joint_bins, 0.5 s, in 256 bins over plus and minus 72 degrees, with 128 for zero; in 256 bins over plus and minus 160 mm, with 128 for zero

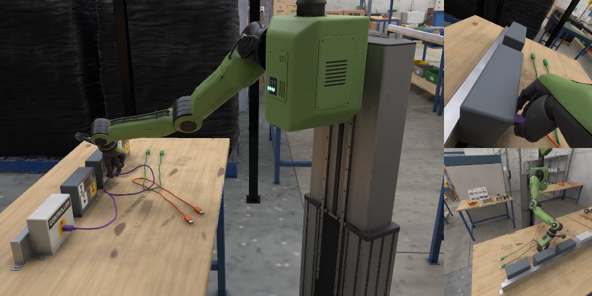R joints 25 41 50 -86 112, 418 -633 48, 14 -9 -99, -65 -76 -2, 10, tips 7 39 123, 24 63 127, 2 65 127, -10 42 56. Torso joints 856. Base. Camera 624 784 645, -39 -85 -35, -91 42 -2

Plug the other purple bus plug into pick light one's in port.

125 129 130 125 128 46 134 128 129 128 126 127 130 126 127 128 126 136 128 128 128 128
